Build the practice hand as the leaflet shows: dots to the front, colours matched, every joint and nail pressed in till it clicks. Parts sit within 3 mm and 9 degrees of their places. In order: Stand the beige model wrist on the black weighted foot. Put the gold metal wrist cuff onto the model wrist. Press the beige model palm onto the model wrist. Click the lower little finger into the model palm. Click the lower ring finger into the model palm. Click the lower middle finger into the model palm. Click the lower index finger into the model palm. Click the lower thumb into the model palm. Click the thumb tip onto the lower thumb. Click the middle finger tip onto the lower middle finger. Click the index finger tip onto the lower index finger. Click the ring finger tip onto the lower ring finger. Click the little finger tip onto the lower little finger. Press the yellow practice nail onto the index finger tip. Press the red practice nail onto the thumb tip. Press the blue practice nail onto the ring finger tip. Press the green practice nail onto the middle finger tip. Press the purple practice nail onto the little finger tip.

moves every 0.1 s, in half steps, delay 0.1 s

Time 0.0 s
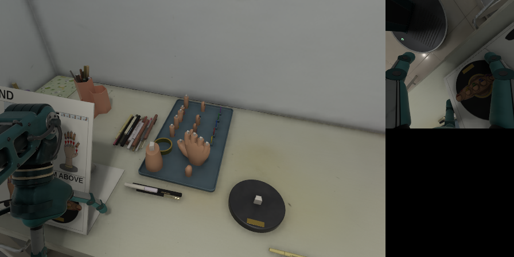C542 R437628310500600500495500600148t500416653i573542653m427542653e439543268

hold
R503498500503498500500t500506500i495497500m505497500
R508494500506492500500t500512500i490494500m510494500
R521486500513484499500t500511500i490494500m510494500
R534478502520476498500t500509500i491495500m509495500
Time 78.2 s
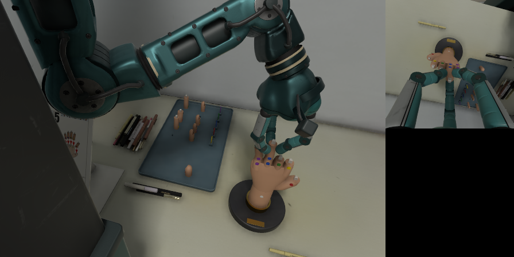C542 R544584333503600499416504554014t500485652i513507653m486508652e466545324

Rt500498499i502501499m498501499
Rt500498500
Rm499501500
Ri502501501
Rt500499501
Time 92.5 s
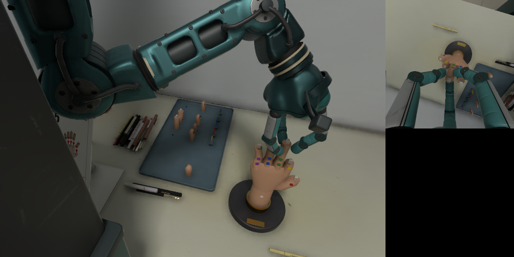C542 R550583332514599494413515548018t500484651i514508652m485509652e465545324

R500496500
R498486499
R496474502
R492464507499496502500
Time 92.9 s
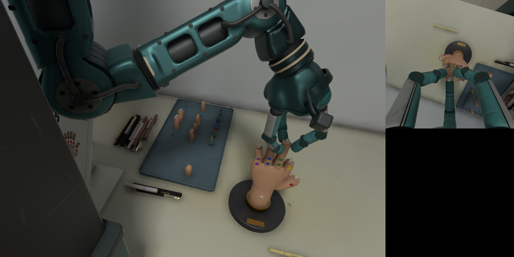C542 R549581331514599494413515548018t500484651i514508652m484509652e465545324

R485464514496488502500
R476470526496480502500t500498501i502501501m499500500
R465484538496474502500t500497501
R455502550494466503500t500497501i502501501m499501500
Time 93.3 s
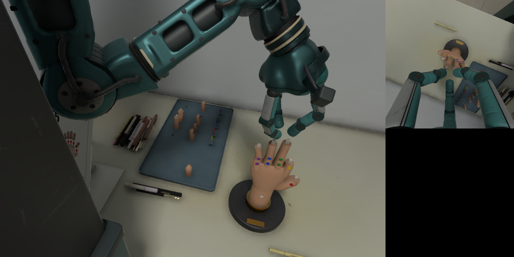C542 R546574335514599494409515538019t500483652i515509652m484509652e465545323

R446518566493458505500i502501500
R437528582493450505500t500499500
R433536590493444505500t500499500
R432542592492442507500
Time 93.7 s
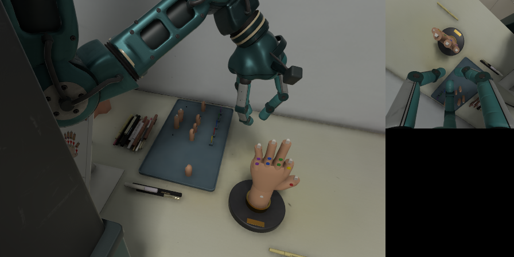C542 R534578350514599492401514507022t500481652i517510652m483510652e460545319

R431546594492442507500
R431548594493442508500
R431550594493442508500
R432552595493442508500
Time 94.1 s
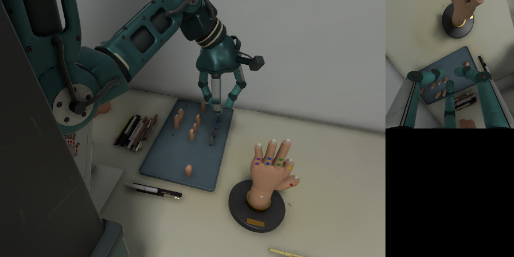C542 R520588369513599490407509465023t500480652i517510652m483510652e460544314

R433554593493444508500
R433556593492444509500
R434558591494446510500
R437562586495448509500
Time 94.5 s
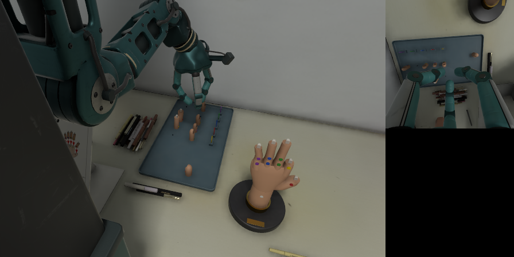C542 R505599388512599488428501431023t500480652i517510652m483510652e466545318

R445564577496454507500
R456562562496462507500
R468558544499474506500
R479554529500484504500
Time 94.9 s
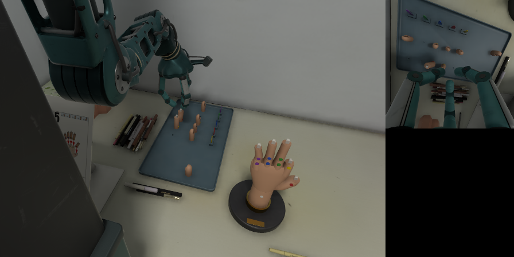C542 R495612402512599488452495412023t500480652i517510652m483510652e469545328

R488544516501490503500
R495530509
R499518502
R500510500
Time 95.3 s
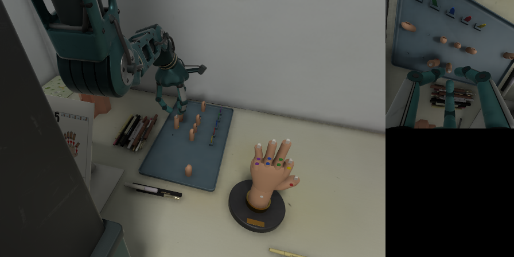C542 R492620406511599488458494410023t500480652i517510652m483510652e469545333

hold
R500502500
R500502500
hold
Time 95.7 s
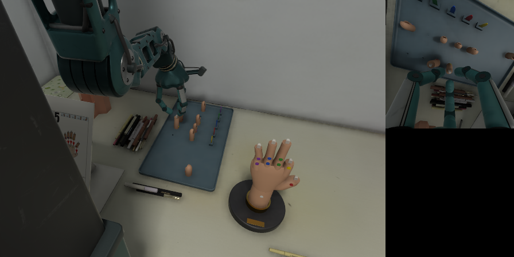C542 R492621406511599489458494410023t500480652i517510652m483510652e469545333

hold
hold
R502504501t500499500i501500500m499501500
R503508499
R501516498
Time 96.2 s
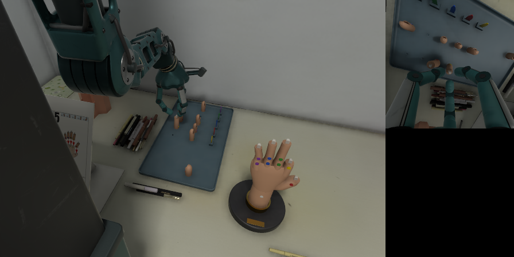C542 R493622406511599488458494410024t500480652i517510652m483510652e469545334

R501524498
R501528498501502498500
R501526498
R499520497500500500500
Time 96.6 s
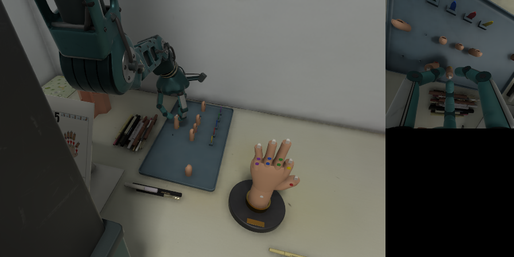C542 R493626405511599489457495410025t500479652i518510652m482510652e469545335

R499514497
hold
R500502500
hold
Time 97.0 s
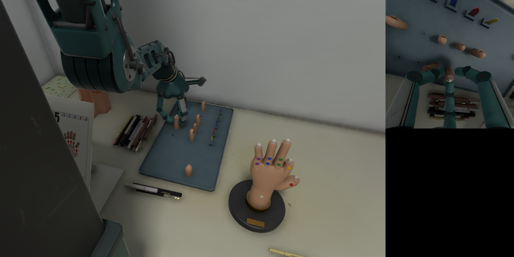C542 R493629405511599489457494410025t500479652i518510652m482510652e470545336

hold
Rt500502500i498499500m502499500
Rt500504500i496498500m504498500
hold
Rt500504500i496498500m504498500
Rt500504500i496498500m504498500
Rt500504500i496498500m504498500
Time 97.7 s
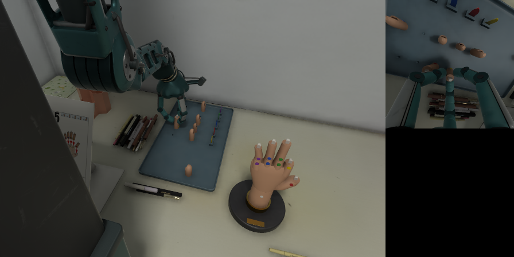C542 R493629405511599489457494410017t500484652i514508652m486508652e470545336

Rt500503499i496497498m505497498
Rt500511494i485491490m516491490
Rt500519488i475486481m525486481
Rt500522487i473484480m528484479
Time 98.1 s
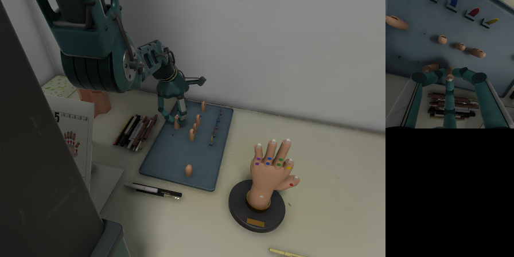C542 R493629405511599489457494410013t500486652i512507652m487507652e470545336

Rt500521488m527485480
Rt500520488i474485481
hold
hold
R500488500
